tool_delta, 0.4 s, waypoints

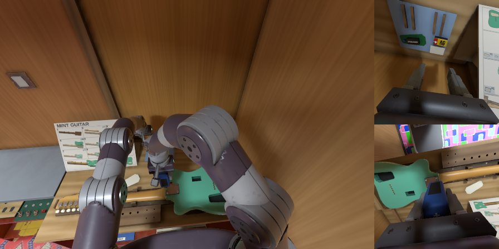R -98 634 335, 1 100 1, -99 1 -12, 46. L -247 737 661, -2 91 42, -100 1 -7, 56. Base. Camera 883, 0 70 72, 100 0 0

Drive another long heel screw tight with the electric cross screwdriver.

R500500498500501494490 L500500500500500500500 B500500500
